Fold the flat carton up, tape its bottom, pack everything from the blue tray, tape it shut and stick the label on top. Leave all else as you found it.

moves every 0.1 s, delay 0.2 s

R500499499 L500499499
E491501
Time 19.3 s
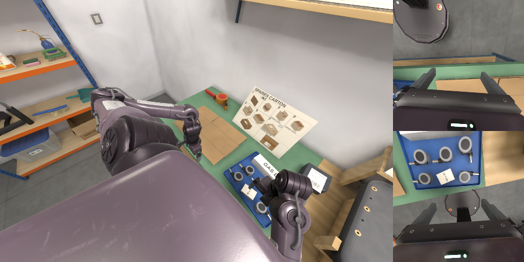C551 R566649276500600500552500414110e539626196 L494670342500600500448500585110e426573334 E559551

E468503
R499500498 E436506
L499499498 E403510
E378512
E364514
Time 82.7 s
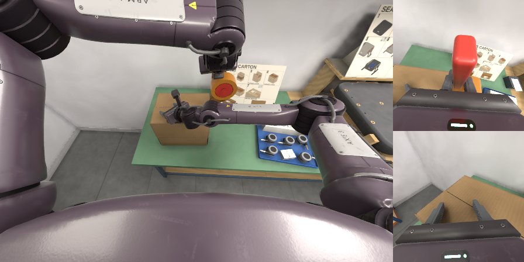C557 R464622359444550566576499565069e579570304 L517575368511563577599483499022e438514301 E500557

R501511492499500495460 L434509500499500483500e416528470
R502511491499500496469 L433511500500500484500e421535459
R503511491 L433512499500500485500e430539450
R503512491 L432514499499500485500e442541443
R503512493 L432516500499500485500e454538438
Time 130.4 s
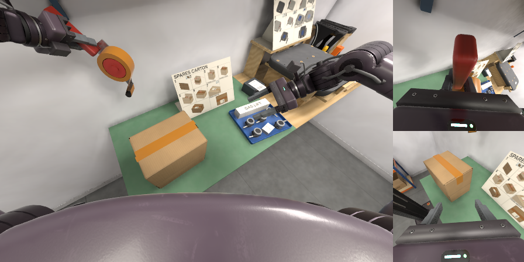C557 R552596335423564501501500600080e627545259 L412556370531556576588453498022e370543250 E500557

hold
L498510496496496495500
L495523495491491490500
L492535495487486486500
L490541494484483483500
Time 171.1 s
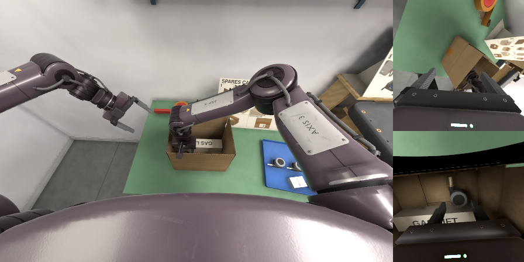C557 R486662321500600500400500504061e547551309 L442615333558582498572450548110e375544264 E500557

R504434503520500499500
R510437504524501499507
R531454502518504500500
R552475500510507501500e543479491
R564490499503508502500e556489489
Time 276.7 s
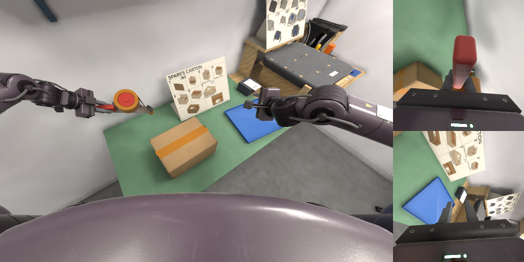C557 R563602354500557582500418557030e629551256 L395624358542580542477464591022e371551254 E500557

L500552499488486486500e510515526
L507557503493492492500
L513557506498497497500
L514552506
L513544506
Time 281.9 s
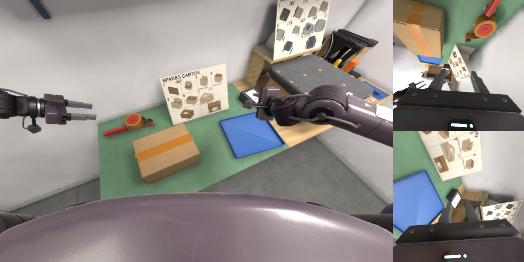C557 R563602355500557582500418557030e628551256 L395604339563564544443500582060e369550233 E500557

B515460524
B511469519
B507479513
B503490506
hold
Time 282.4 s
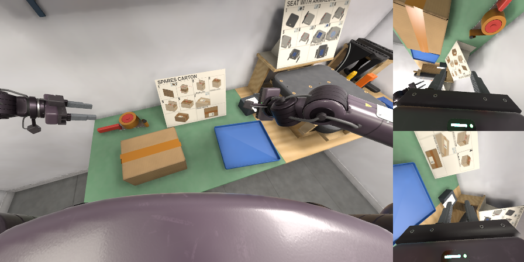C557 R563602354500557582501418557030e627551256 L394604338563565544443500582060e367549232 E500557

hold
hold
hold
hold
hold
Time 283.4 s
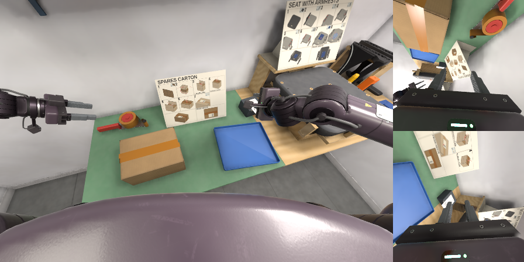C557 R563602354500557582500418557030e629551256 L395604338563564544443500582060e369549232 E500557

R535536517504501494500
R539540519505502494500
R541541519506502494500
R541542519506502493500
R539542519506502493500
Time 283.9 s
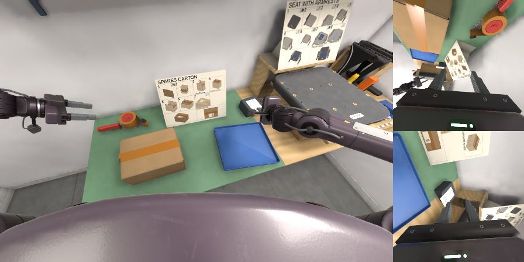C557 R578619363508552585494415553033e629555253 L395604338563564544443500582060e369549232 E500557

R536544520506501494500e489515526
R532547520506501495500
R523547519506501497500
R514546517505501499500
R507537513504501500500
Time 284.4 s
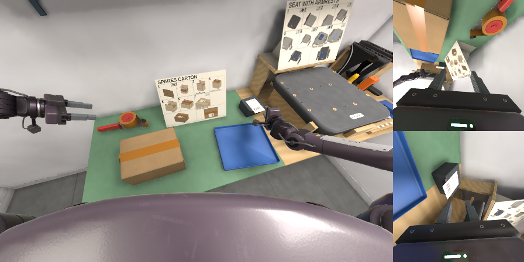C557 R599643374516542590485411544033e624564265 L395604338563564544443500582060e369549232 E500557

R501526508504500501500
R499513503
R500503500
hold
hold
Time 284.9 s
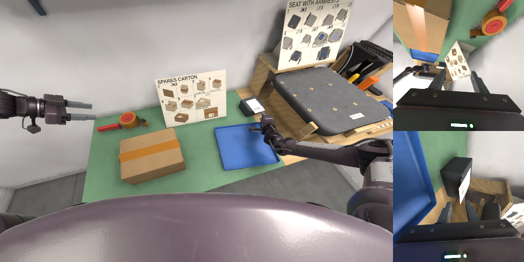C557 R603661380517535592485408537033e615577274 L395604338563564544443500582060e369549232 E500557

hold
hold
R500499500
R500499500
R500499500
hold
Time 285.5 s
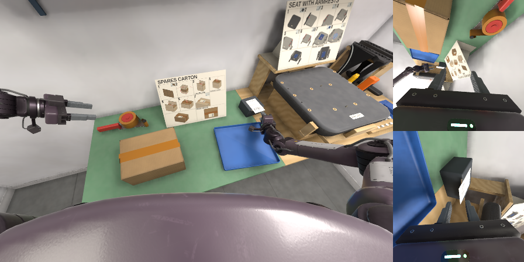C557 R603661381517535592485409538033e615577274 L395604338563564544443500582060e369549232 E500557

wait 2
R501503510503500501500
R501506521505500502500e481515516
R499506521506500502500e478516516
R500502518506500502500
R500502514506500503500
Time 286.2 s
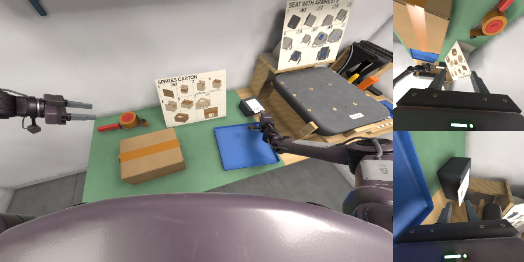C557 R603663386516532593487407534033e611580278 L395604338563564544443500582060e369549232 E500557

R500500512506500503500
R500500506
hold
R500499499501500500500
R501499499501500500467
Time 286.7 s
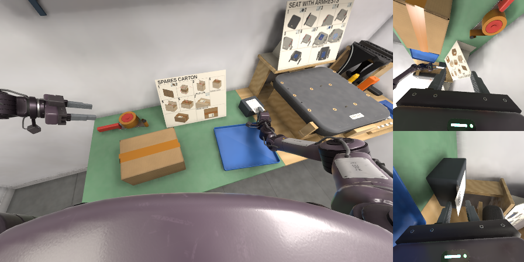C557 R603664394515523596490404525033e602587282 L395604338563564544443500582060e369549232 E500557

hold
hold
hold
L501499499
hold
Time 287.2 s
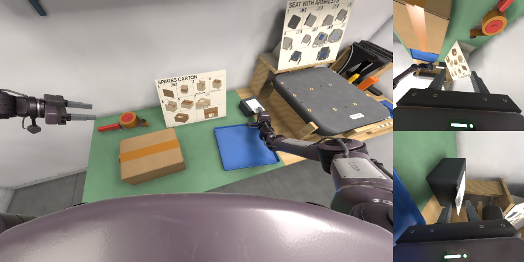C557 R603664394515522596490403524033e602588282 L395604338563564544443500582060e369549232 E500557

hold
hold
hold
hold
hold
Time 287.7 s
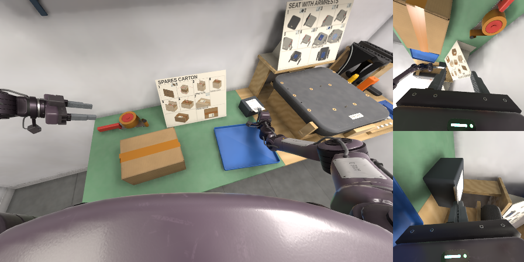C557 R603663395515521597491403523000e602588282 L395604339563564544443500582060e369550233 E500557

hold
R502494494
R504482489
R505471484
R505466483
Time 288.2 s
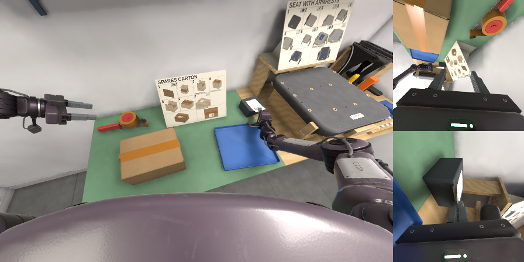C557 R603661393515522596491403524000e604586281 L395604338563564544443500582060e369549232 E500557

R503464481
R500462478e524471481
R496458471500499500500
R490455465500498500500
R476460462500493499500
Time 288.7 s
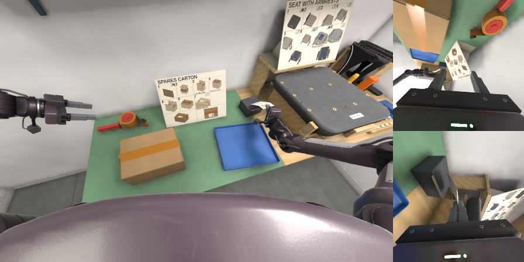C557 R604641382515523596490403524000e619571272 L395604338563564544443500582060e369549232 E500557

R461469463499487497500
R449481467499483496500
R441491472499480496500
R438495473498478496500
R437496472498477496500
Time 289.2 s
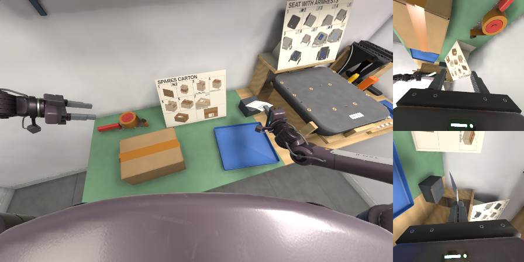C557 R584625363496525597481405523000e628560254 L395604339563564544443500582060e369550233 E500557

R437496470498477496500e500497501
R438496469498477495500e500495503
R439495470498477495500
R439496470497477496500
R439496470497476496500
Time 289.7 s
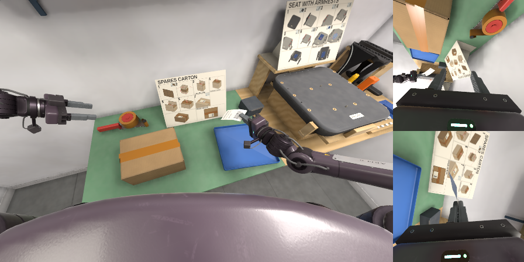C557 R550622348459531586464408515000e629558252 L395604338563564544443500582060e369550232 E500557

R439496469498476495500 L502500497500500501466
R440496468498477495500e492499527 L508506488499502503500
R441496468497478496500 L515513477498505505500
R442496468498479496500 L521518468497506506500
R442498468498480496500 L524520464496507508500
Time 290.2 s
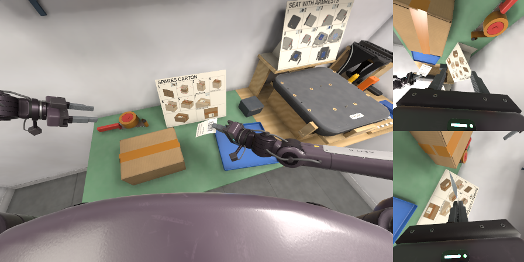C557 R515620331430539559452412501000e627558260 L397606335562567541445499583060e369549231 E500557

R442500470498483496500e471504547 L525521463496508509500
R442502473498486497500e465504549 L524521464496508508500
R443506474499489498500e458509546 L524521463495507508500
R444510476499492498500e453515541 L524521463495507508500
R446512478500495499500e450519535 L524521462496507508500
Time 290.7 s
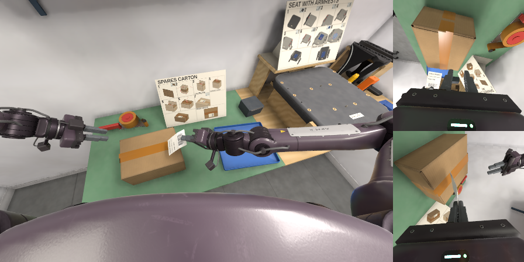C557 R482620315417546533448416487000e613560284 L410618316556578528457498590026e370548222 E500557

R451513481500497500500e452521526 L523520464496507508500
R462511486e462517517 L520517469497507507500
R474508490 L516514475497505506500
R488504495 L510507486498503503500
hold
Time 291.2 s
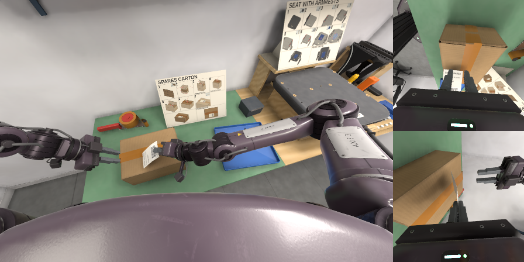C557 R456627305416547526448416484000e588570301 L422629297546587516469499595026e372546217 E500557

hold
hold
hold
hold
R501500499
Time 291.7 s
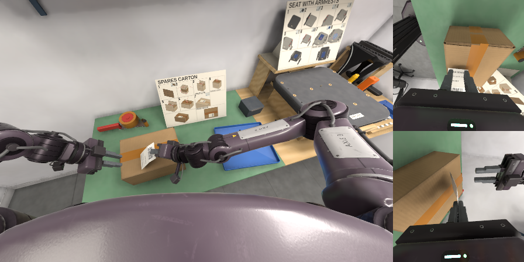C557 R454628305416547526448416484000e585572302 L423630295545588514471500596026e371546217 E500557

R502500499
hold
hold
hold
R500505499 L506501501500500501500
R500511499 L511503502
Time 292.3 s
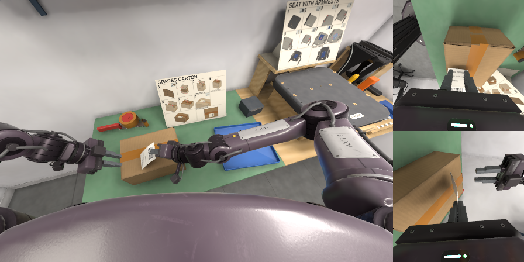C557 R454628305416547526448416484000e585572302 L423630295545588514471500596026e371546217 E500557

R502516499 L514506503
R504519500 L516509504
R506520500 L518512504
R508520501 L519515505
R508518501 L519517504
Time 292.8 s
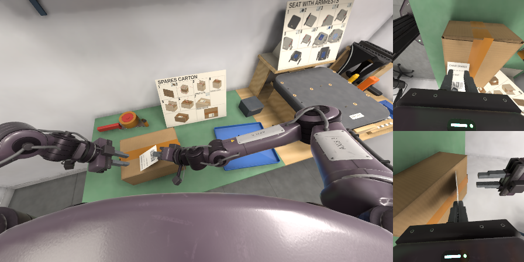C557 R455636305416547526448416484000e584576301 L429634298545588513471500596026e370547223 E500557

R507516500 L518517504
R505512500 L515517503
R504508500 L511516502
R503504500 L507512501
L505509500
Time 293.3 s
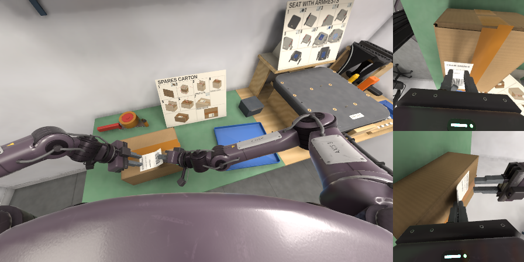C557 R457645306416547526448416484000e585580298 L438644300545588513471500596026e369550234 E500557

L503507500
R502500500500500500512 L502505499
L501504499
hold
hold
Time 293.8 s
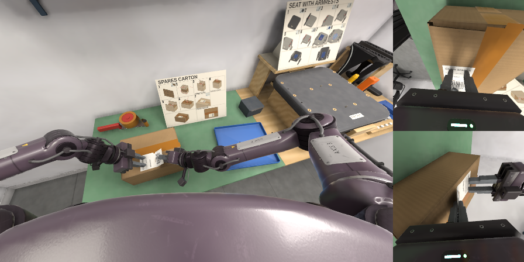C557 R458646306416547526448416484000e585581298 L440648301545588514471500596026e369552238 E500557

hold
hold
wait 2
R513496497e509491500
R524490494
R529484496
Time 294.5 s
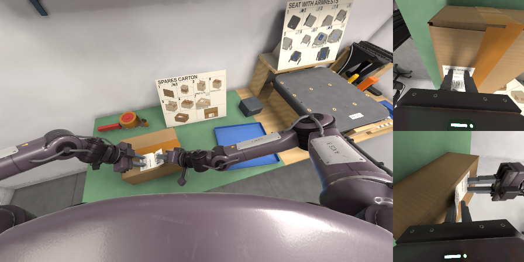C557 R457645306415546526449415484011e585581299 L440648301545588514471500596026e369552239 E500557

R531482501 L502502499
R537479510 L504497500
R544475518e539467481 L509493501
R548472523500502500500e540465475 L520492505
R549472525499505501540e537470469 L528496507
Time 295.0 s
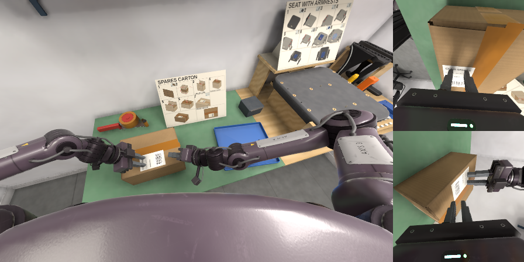C557 R473637307416547526448416484012e601571293 L440648301545588513471500596026e369552238 E500557

R545473529495513502540 L522502505
R538475534493522503540 L510505502
R525482531492528503540 L502506500
R515488526491531503540 L500505499
R510491525490532504538e491502512 L499503499
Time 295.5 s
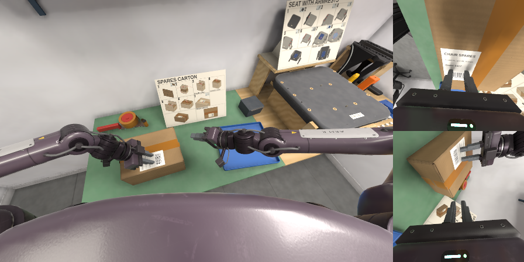C557 R498622322421547540449414500012e618556277 L449647303544589513471500596026e369555246 E500557

R509493524490532504500e487500519 L500502499
R509493522491531504500e484500522 L502498500
R509494519492528503500 L507493501
R508494515494522502500 L520492505
R506495510496516502500 L529496507e507507530
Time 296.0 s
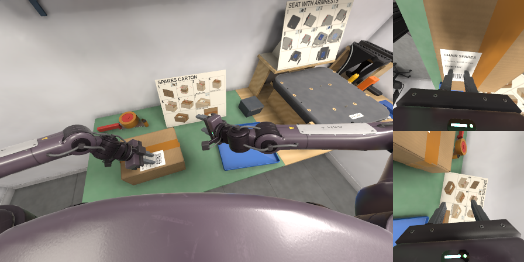C557 R505618336451553569468415543060e615557282 L450648304545588513471500596026e370555247 E500557

R504497505497509501500 L523502505e506505525
R503499501499503500500 L511505503
L504506500
L501505499
L500503498
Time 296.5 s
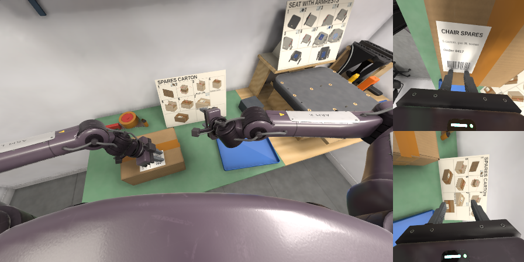C557 R507616341468557575483418555060e609559288 L460648306544589513471500596026e372558257 E500557

L499500498
L497485499500499500500
L491467502501499499534
L475459509502497497500
L460461517503495494500
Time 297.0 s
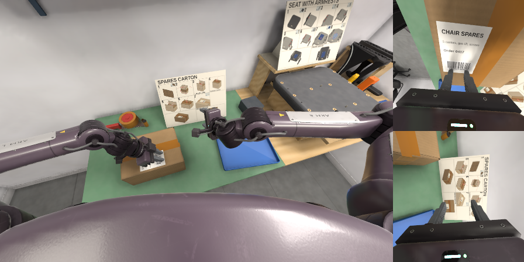C557 R507616341468557575483418555060e609559288 L460646307545588514470500595026e372557256 E500557

L451466523504493492500
L447470527504493492500
L446472528504493492500
L446472528504492492500
L446472527504492492500
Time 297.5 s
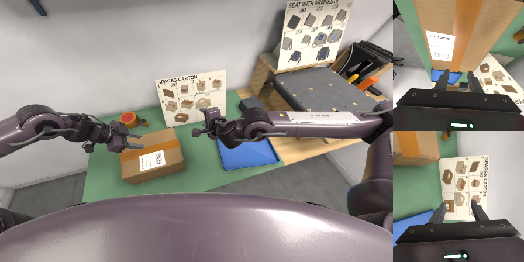C557 R507616341468557576483418555060e609559289 L438626318552582524461498592052e369550236 E500557

L447472526505493492500e500503497
L448472525505493492500
L452474524504493492500
L463480519503494494500
L475486513502496496500
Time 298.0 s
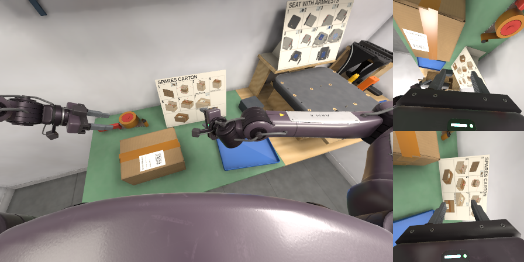C557 R507616341468557576483418555060e609559288 L407610333560570538448498585060e369549230 E500557

L488492506
hold
L501499499
hold
hold
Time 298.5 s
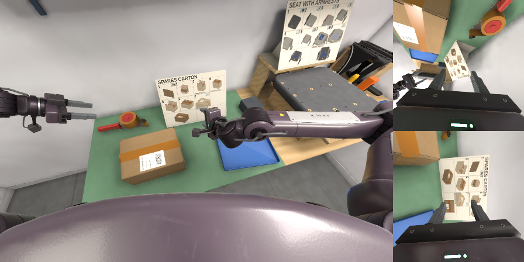C557 R507616341468557576483418555060e610559288 L395604339563565544443500582060e369549233 E500557

hold
hold
hold
hold
hold
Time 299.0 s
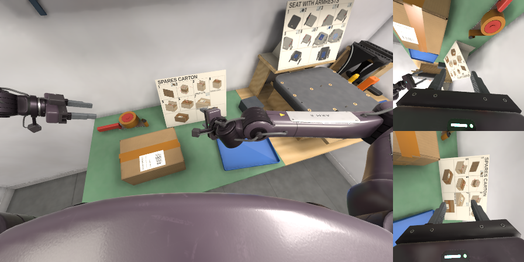C557 R507616341468557576483418555060e609559288 L395604339562565544443500582060e369549233 E500557

hold
hold
hold
hold
hold
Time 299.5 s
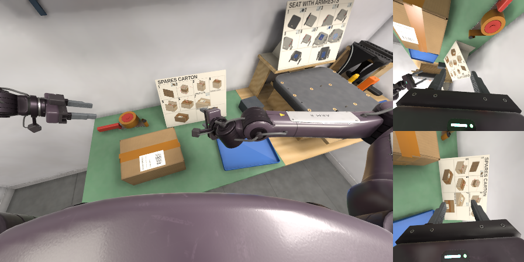C557 R507616341468557576483418555060e609559288 L395604339562565544443500582060e369550233 E500557

done
